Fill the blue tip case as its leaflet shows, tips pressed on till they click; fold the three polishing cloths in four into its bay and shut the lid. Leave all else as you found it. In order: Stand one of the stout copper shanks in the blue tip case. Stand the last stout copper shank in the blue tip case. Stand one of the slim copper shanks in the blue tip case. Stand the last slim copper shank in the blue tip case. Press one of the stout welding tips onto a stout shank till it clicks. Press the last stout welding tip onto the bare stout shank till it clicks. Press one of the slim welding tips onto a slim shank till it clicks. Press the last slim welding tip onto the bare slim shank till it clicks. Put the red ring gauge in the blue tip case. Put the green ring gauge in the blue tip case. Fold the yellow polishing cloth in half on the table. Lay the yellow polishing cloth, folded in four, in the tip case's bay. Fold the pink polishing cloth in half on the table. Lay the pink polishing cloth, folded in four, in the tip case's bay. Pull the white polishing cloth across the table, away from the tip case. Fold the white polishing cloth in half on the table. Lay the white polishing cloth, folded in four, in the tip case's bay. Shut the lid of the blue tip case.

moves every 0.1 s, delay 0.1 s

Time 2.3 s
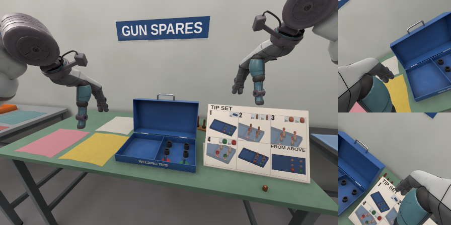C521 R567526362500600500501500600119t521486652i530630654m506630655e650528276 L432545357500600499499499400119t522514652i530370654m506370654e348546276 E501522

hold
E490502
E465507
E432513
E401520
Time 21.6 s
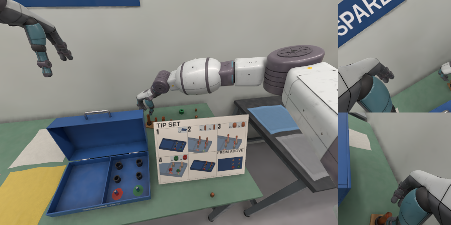C541 R465629399500600500417500555035t521530653i530586655m506586654e587539341 L406541359500600499518499402119t522514652i530370654m506370654e350559269 E490542

hold
hold
hold
R500499500
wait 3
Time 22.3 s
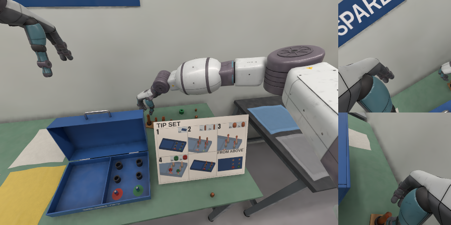C541 R465628399500600500417500555035t521530653i530586655m506586654e588539341 L405541359500600499518499402119t522514652i530370654m506370654e350559269 E490542

hold
R500502500
R500504500
R500505500
R500505500
R500506500
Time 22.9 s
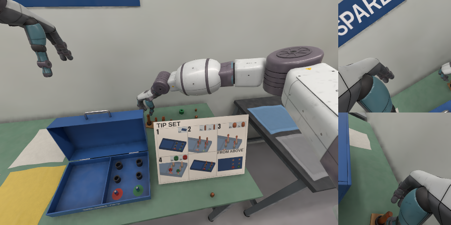C541 R465630399500600500417500555035t521530653i530586655m506586654e587540341 L405541359500600499518499402119t522514652i530370654m506370654e350559269 E490542

R500506500
R500506500
R500505500
R500506500
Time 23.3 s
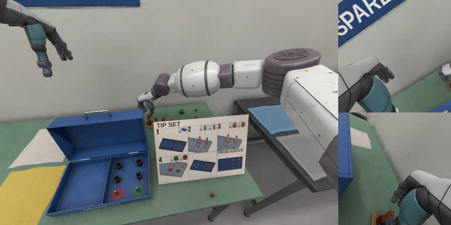C541 R465632399500600500417500555035t521530653i530586655m506586654e587542342 L405541359500600499518499402119t522514652i530370654m506370654e350559269 E490542

R500506500
R500506500
R500506500
R500506500
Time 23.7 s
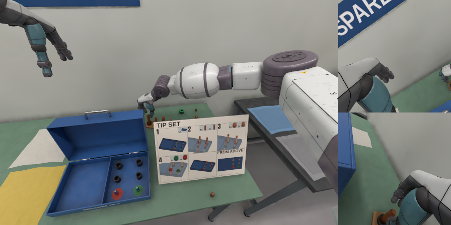C541 R465635399500600500417500556035t521530653i530586655m506586654e587543342 L405541359500600499518499402119t522514652i530370654m506370654e350559269 E490542

R500506500
R500506500
R500506500
R500506500
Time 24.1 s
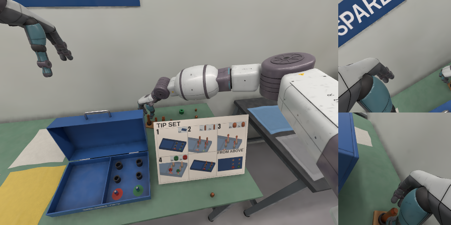C541 R465637399500600500417500556035t521530653i530586655m506586654e586544342 L405541359500600499518499402119t522514652i530370654m506370654e350559269 E490542

R500505500
R500505500
R500503500
hold
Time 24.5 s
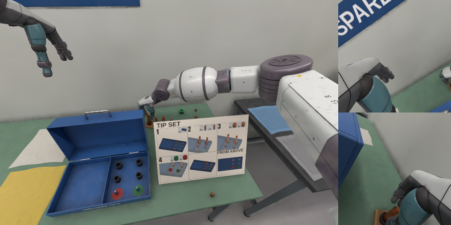C541 R465639399500600500417500555035t521530653i530586655m506586654e586546342 L405541359500600499518499402119t522514652i530370654m506370654e350559269 E490542

hold
Rt500503500i500497500m500498500
Rt500506500i500495500m500495500
Ri500495500
Rt500505500i500495500m500495500
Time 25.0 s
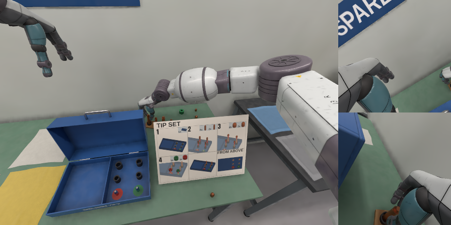C541 R465640399500600500417500555027t521535653i530581655m506582654e586546342 L405541359500600499518499402119t522514652i530370654m506370654e350559269 E490542

Rt500504500i500495500m500495500
Rt500504500i500494500m500495500
Rt500505500i500494500m500495500
Rt500505500i500494500m500495500
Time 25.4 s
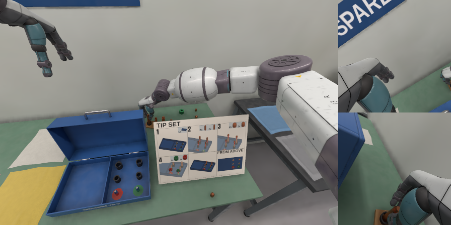C541 R465640399500600500417500555017t522539653i530576655m506577654e586546342 L405541359500600499518499402119t522514652i530370654m506370654e350559269 E490542

Rt500505500i500494500m500495500
Rt500500499i500499500m500495500
Rt500508498i500495498m500499499
Rt501517495i500490496m500497498
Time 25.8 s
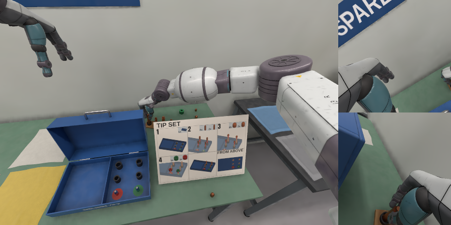C541 R465640399500600500417500555012t521540654i530572655m506573655e586546342 L405541359500600499518499402119t522514652i530370654m506370654e350559269 E490542

Rt502522493i500488495m500496497
Rt502517494i499490496
Rt502517495i499490497m501493497
Rm501491496
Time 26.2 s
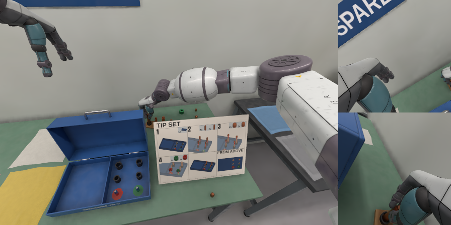C541 R465640399500600500417500555007t522545653i530570654m505575655e586546342 L405541359500600499518499402119t522514652i530370654m506370654e350559269 E490542

Ri499490497
Rt502516494
Rt502517494i499490496
Rt502518494m501490496
R500498500
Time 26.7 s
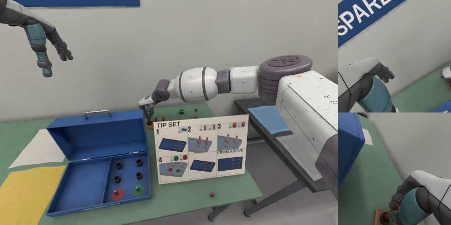C541 R465640399500600500417500555007t522544653i530569654m505575655e586546342 L405541359500600499518499402119t522514652i530370654m506370654e350559269 E490542

R500496500i499489496
R500494500t502519494
R500494500t502520493
R500493500
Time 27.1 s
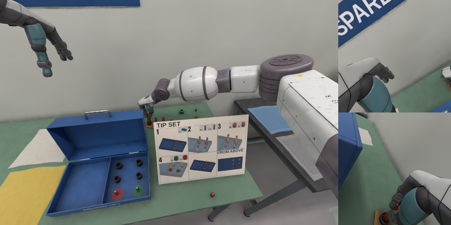C541 R465638399500600500417500556007t522544653i530569654m505574655e586545342 L405541359500600499518499402119t522514652i530370654m506370654e350559269 E490542

R500493500t502521492i500488495m501489495
R500493500
R500493500500500499500
R500493500
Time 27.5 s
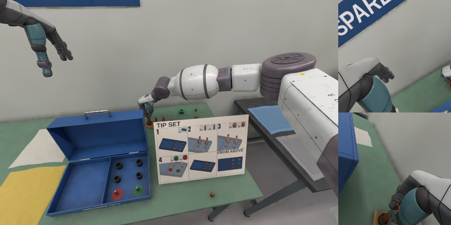C541 R465636399500600500417500556006t522545653i531568654m505575655e587544342 L405541359500600499518499402119t522514652i530370654m506370654e350559269 E490542

R500493500
R500494499e500494500
R500493500e500493500
R500493500
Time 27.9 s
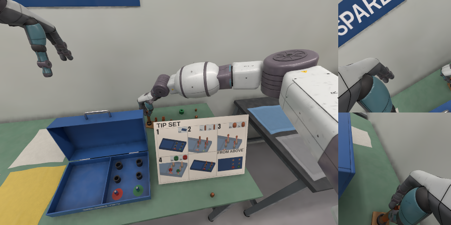C541 R465633399500600500417500556005t522545653i531567654m505575655e586542342 L405541359500600499518499402119t522514652i530370654m506370654e350560269 E490542

R500494500
R500494500
R500494500m501488494
R500495500
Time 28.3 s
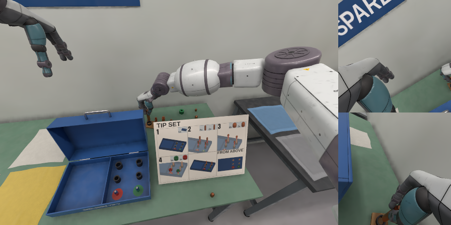C541 R465631399501600500417500556005t522545653i531567654m505575655e587540342 L405541359500600499518499402119t522514652i530370654m506370654e350559269 E490542

hold
hold
hold
R500495500 L498500498e497497496
R500488500500501500500 L496500496e493493490
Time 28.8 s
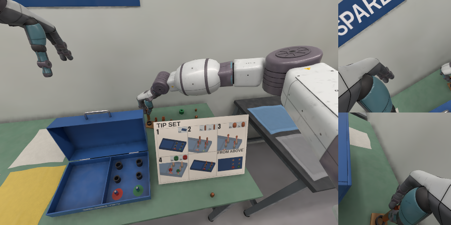C541 R465629398501600500417501555005t522545653i531567653m505575655e587540341 L405541359500600499518499402119t522514652i530370654m506370654e350559268 E490542

R500477500 L493499492500501500500e488488483
R500469499 L490500489500502500500e484485476
R500461499500501500500 L486501486500502500500e483485471
R499456499t501520493i498491496m502487494 L485500485501502500500e485491471
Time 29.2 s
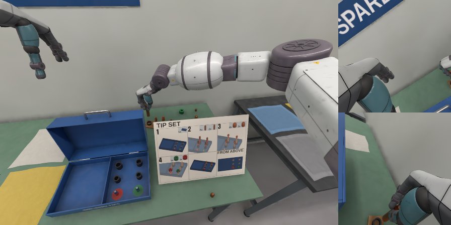C541 R465620399500600500417500556005t522545653i531567653m505575655e588536341 L402541356500600499516499401119t522514652i530370654m506370654e346555263 E490542

R499454500500501500500 L484500484501502499500
R500457499 L484502484500502499500
R500454501500501500500 L484501485500502500500
R500454501500502500500e501475496 L484501484500502500500
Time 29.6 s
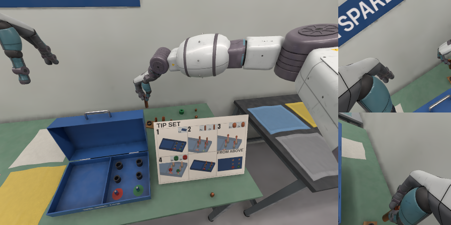C541 R465601399500600500418500558006t521545653i530567653m505575655e590527340 L395542349500600500513500401119t522514652i530370654m506370654e340553251 E490542

R500454500 L484501484500502500500
R500454499499501500500 L483499484500502500500
R500456497499502500500 L484501484499502500500
R499460494500503500500 L485501485500502500500
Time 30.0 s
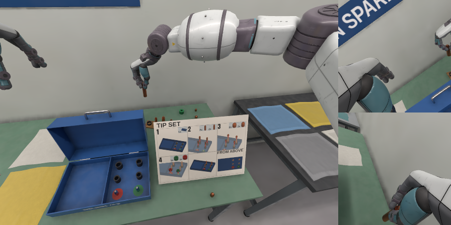C541 R465580398500600500420500560006t521545653i530567653m505575655e591516338 L388542342500600500510500400119t522514652i530370654m506370654e336552238 E490542

R498467484500504500500e503476493 L484500485500502500500
R497476473500506500500 L484501484500502500500
R495483463500509500500 L484500483500502500500
R494487458500510499500 L484500483500502500500
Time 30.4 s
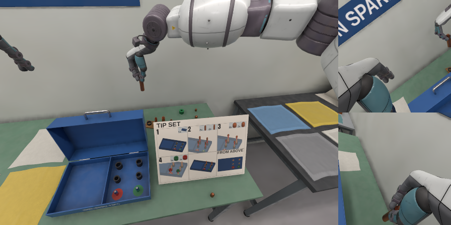C541 R464569388499600500426499567006t521545653i530567653m505575655e593506334 L381542335500600500507500400119t522514652i530370654m506370654e333550227 E490542

R494488457500510499500 L484500484500502500500
R493490457500510500500i500492498e496478493 L484501485500502500500
R493493457499510500500e494477493 L484501485500502500500
R492495456499510499500i499492497m501486493 L484501484500502500500
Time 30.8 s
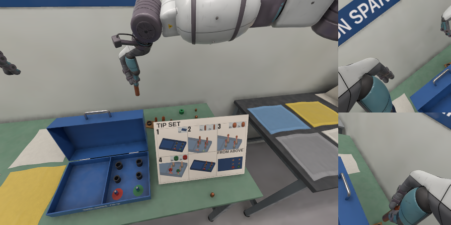C541 R462565372499600501435499576005t522545653i530567654m505575655e593500332 L375543329500600500504500400119t522514652i530370654m506370654e332548217 E490542

R491498457500509499500 L484501484500502500500
R490503457500509500500 L484501484500502500500
R489506457499509500500 L485502485500502500500
R488507457499509499500e476484500 L487504486500502500500
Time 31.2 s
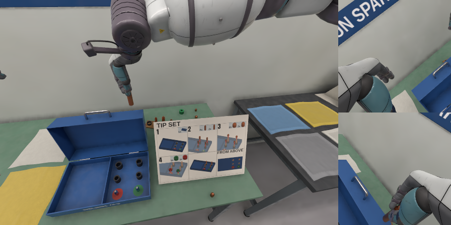C541 R457566351499600500448499586005t521545653i530567654m505575654e587492331 L368543322499600500500500400119t522514652i530370654m506370654e331541201 E490542

R488506457500509499500e471482499 L489507486500503499500
R488506457500509499500e469485500 L490509486500503499500
R488508457500508499500e467488501 L493512486500504500500
R488509460500508499500e465488500 L496514487500504500500
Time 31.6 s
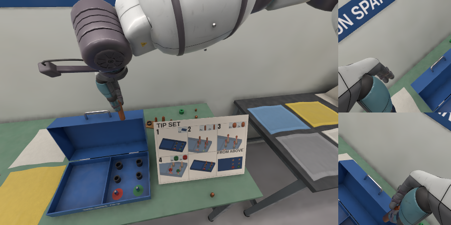C541 R453569333500600500460499592005t521545653i530567654m505575654e574486331 L364547316500600500495500400119t522514652i530370654m506370654e333533188 E490542

R488514467499507500500e463493500 L497517488500504500500
R487521474499506500500 L498518488500504500500
R487530485500505500500 L498518488500505500500
R487538493500504499500 L499519489500505499500
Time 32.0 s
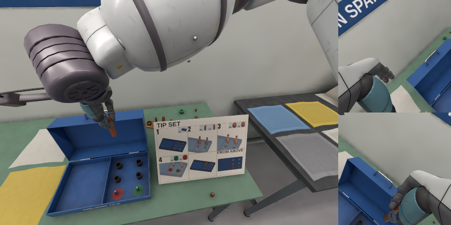C541 R447578322499600500469499595005t521545653i530567654m505575654e560485332 L363555311499600500489500401119t522514652i530370654m506370654e336526177 E490542

R487542498500504499500t501520493m502485493 L499519489500505499500
R487542499500503500500e470523510 L499519489500505500500
R487543500500503500500e472522509 L499518488501504500500
R488542500500503500500 L499518488501504500500
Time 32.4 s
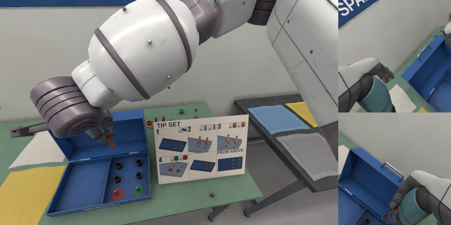C541 R443594321500600500473500596005t521545653i530567654m505574654e550493335 L363562306500600500483500402119t522514652i530370654m506370654e338522171 E490542

R489542502 L500518487500505500500
R491542505 L499518488500505500500
R492538507 L499517490500504499500
R494533506 L499515492500503500500
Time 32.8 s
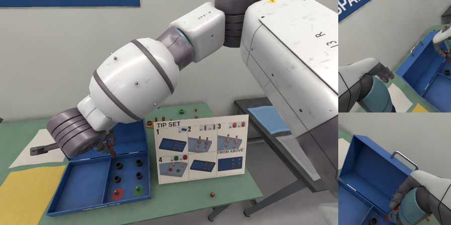C541 R438612322501600500475501597005t521545653i530567654m505575654e539504339 L362569301500600500476500403119t522514652i530370654m506370654e341518165 E490542

R496523505 L500510494500503500500
R498514503 L500506495
R499505501
R500501500
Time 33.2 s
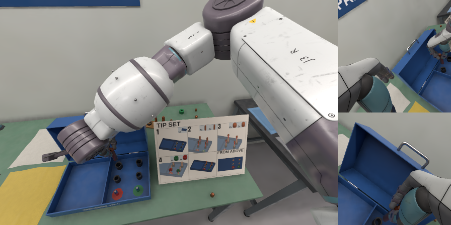C541 R436621324500600500475500597005t521545653i530567654m505575654e536512341 L362573299500600500473500404119t522514652i530370654m506370654e342517162 E490542

Re499497499
hold
hold
R500501500 L500500500
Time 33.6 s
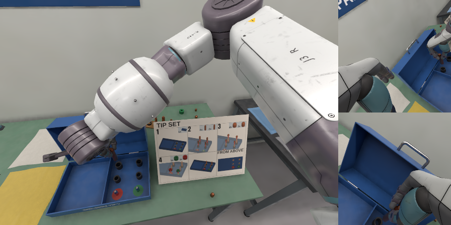C541 R436621324500600500475500597005t521545653i530567654m505574654e535511340 L362573299500600500473500404119t522514652i530370654m506370654e342517162 E490542

R499504499501501500500
R499508499
R499511499502500500500
R498515499
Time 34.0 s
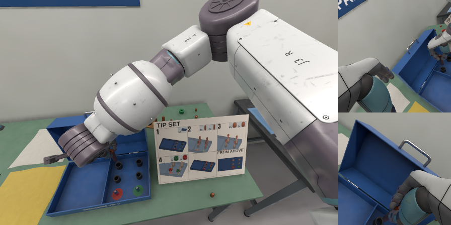C541 R436623324500600501476499597005t521545653i530567654m505575654e534513341 L362573299500600500473500404119t522514652i530370654m506370654e342517162 E490542

R498517498503500499500t500520493i500493498e492520503
R499517498e496526504
R499514498502500500500e497524503
R499509499502500500500e498515502
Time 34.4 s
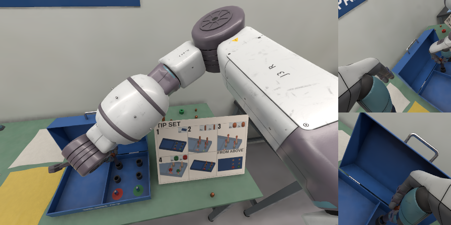C541 R435630324501600504476496597005t521545653i530567654m505575654e531521342 L362574299500600500473500404119t522514652i530370654m506370654e343517162 E490542

R500507499e498508501
hold
hold
hold
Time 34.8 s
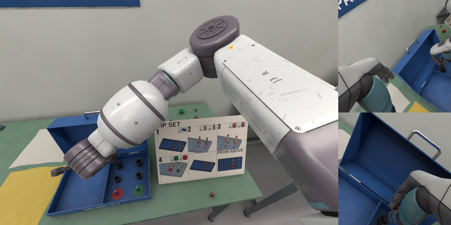C541 R435633324501600506476495597005t521545653i530567654m505575654e531525342 L362574299500600500473500404119t522514652i530370654m506370654e342517162 E490542

hold
R500500500
R500502500
R500504500
R500504500
R500504500
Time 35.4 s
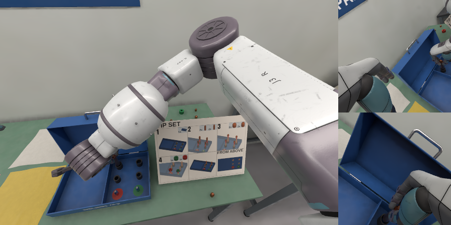C541 R435634324501600505476495597005t521545653i530567654m505575654e530526342 L362574299500600500473500404119t522514652i530370654m506370654e342517162 E490542

R500504500
R500504500
R500503501
R500504500
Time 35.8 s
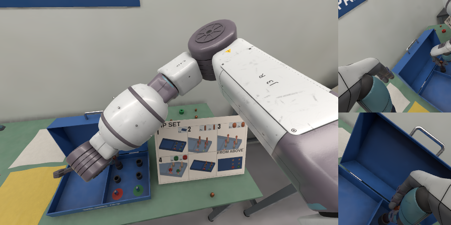C541 R435636324501600505476495597005t521545653i530567654m505575654e530527342 L362574299500600500473500404119t522514652i530370654m506370654e342517162 E490542

R500504500
R500504500
R500504500
R500504499
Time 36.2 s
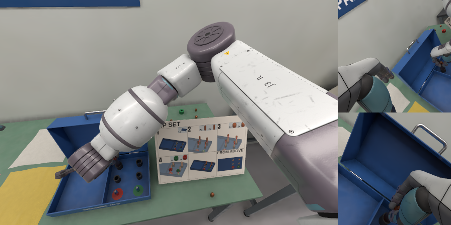C541 R435638324501600506476495597005t521545653i530567654m505575654e529529342 L362574299500600500473500404119t522514652i530370654m506370654e342517162 E490542

R500504499
R500504500
R500504500
R500503500
